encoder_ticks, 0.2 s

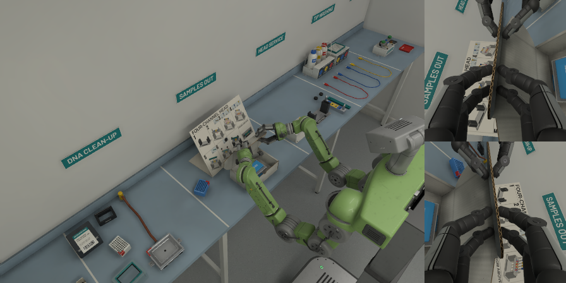R joints 4 9 41 82 77 -88 13, 675 -48 239, 65 71 -28, 47 -10 88, 4, tips 18 -11 147, 18 9 146, -18 10 146, -18 -9 146. L joints 5 8 41 83 77 -89 14, 673 58 240, 66 -69 -28, -47 -10 -87, 4, tips 19 10 147, 18 -10 146, -18 -10 146, -18 9 146. Torso joints 675. Base. Camera -82 919 1429, 54 -46 -71, -68 -73 -5
2090,2146,2519,2977,2923,1041,2198,4,18,-11,147,18,9,146,-18,10,146,-18,-9,146,2101,2140,2519,2992,2923,1032,2210,4,19,10,147,18,-10,146,-18,-10,146,-18,9,146,675,0,0,2048

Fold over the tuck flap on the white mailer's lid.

2116,2123,2543,3001,2953,1004,2219,20,18,-20,147,18,20,146,-18,21,146,-18,-20,146,2128,2118,2543,3015,2955,994,2231,19,19,20,147,18,-20,146,-18,-20,146,-18,19,146,675,0,0,2048
